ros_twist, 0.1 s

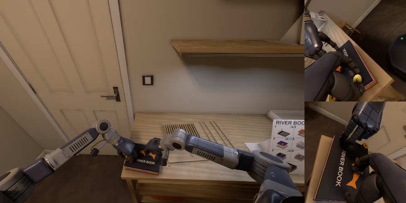R 442 -51 66, 0 0 -100, 56 83 1, 51, tips 15 14 124, 24 80 125, 6 80 125, -10 40 66, -22 39 59. L 439 91 69, -1 0 -100, 35 94 0, 27, tips 17 -26 124, 23 -68 125, 6 -68 125, -10 -41 60, -22 -41 54. Base. Camera 120 -10 665, 82 -9 -57, -11 -99 0

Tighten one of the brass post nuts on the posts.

right_twist: {linear: {x: 0.000, y: 0.000, z: 0.000}, angular: {x: 0.00, y: 0.00, z: 0.00}}
right_gripper: {position: 0.052}
right_thumb: {thumb_x: 0.000, thumb_y: 0.000, thumb_z: 0.000}
right_index: {index_x: -0.011, index_y: -0.004, index_z: 0.000}
right_middle: {middle_x: 0.000, middle_y: 0.000, middle_z: 0.000}
right_ring: {ring_x: 0.000, ring_y: 0.000, ring_z: 0.000}
right_little: {little_x: 0.000, little_y: 0.000, little_z: 0.000}
left_twist: {linear: {x: 0.000, y: 0.000, z: -0.010}, angular: {x: 0.09, y: 0.00, z: 1.92}}
left_gripper: {position: 0.028}
left_thumb: {thumb_x: 0.000, thumb_y: 0.000, thumb_z: 0.000}
left_index: {index_x: 0.000, index_y: 0.000, index_z: 0.000}
left_middle: {middle_x: 0.000, middle_y: 0.000, middle_z: 0.000}
left_ring: {ring_x: 0.001, ring_y: 0.013, ring_z: 0.014}
left_little: {little_x: 0.000, little_y: 0.000, little_z: 0.000}
cmd_vel: {linear: {x: 0.000, y: 0.000}, angular: {z: 0.00}}
